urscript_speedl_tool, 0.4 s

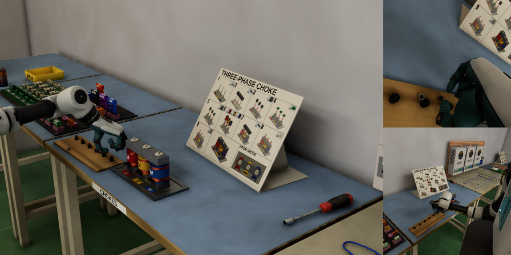R -259 638 1464, 0 100 0, 94 0 35, 9, tips 17 30 106, 18 64 108, 6 44 74, -10 40 66, -21 39 59. Base. Camera 663, 0 35 94, 100 1 0

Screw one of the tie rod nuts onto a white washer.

speedl(in_tool([0.001, 0.001, 0.051, 0.00, 0.01, 0.04]), a=5)
rq_move(229)
set_thumb([0.000, 0.000, 0.000])
set_index([0.000, 0.000, 0.000])
set_middle([0.000, 0.000, 0.000])
set_ring([0.000, 0.000, 0.000])
set_little([0.000, 0.000, 0.000])
set_base([0.000, 0.000, 0.000])
